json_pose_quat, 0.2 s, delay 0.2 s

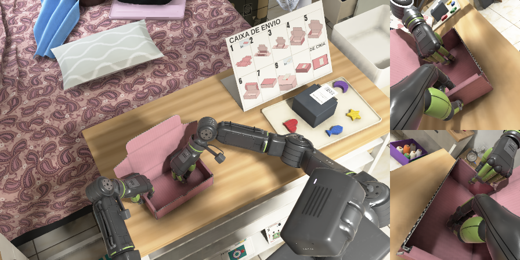R 550 30 17, 1 3 -100, 9 100 3, 0, tips 15 49 122, 24 50 125, 5 49 124, -10 43 56, -22 42 51. L 563 184 41, 1 -8 -100, 4 100 -8, 0, tips 16 -35 123, 17 -54 123, 6 -46 62, -10 -43 56, -22 -42 51. Base. Camera -99 410 1347, 48 -33 -81, -62 -78 -5
{"right": {"position": [0.550, 0.030, 0.017], "rotation": [0.003, 0.045, 0.999, 0.014], "gripper": 0.000, "thumb": [0.015, 0.049, 0.122], "index": [0.024, 0.050, 0.125], "middle": [0.005, 0.049, 0.124], "ring": [-0.010, 0.043, 0.056], "little": [-0.022, 0.042, 0.051]}, "left": {"position": [0.563, 0.184, 0.041], "rotation": [0.007, 0.018, 0.999, -0.042], "gripper": 0.000, "thumb": [0.016, -0.035, 0.123], "index": [0.017, -0.054, 0.123], "middle": [0.006, -0.046, 0.062], "ring": [-0.010, -0.043, 0.056], "little": [-0.022, -0.042, 0.051]}, "base": [0.000, 0.000, 0.000]}

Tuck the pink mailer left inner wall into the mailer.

{"right": {"position": [0.539, 0.002, 0.024], "rotation": [0.002, 0.045, 0.999, 0.011], "thumb": [0.018, 0.066, 0.114], "index": [0.021, 0.041, 0.120], "middle": [0.005, 0.042, 0.120], "ring": [-0.011, 0.043, 0.056]}, "left": {"position": [0.553, 0.158, 0.040], "rotation": [0.002, 0.016, 0.999, -0.041], "thumb": [0.017, -0.052, 0.117], "index": [0.019, -0.043, 0.118], "middle": [0.006, -0.045, 0.063]}}
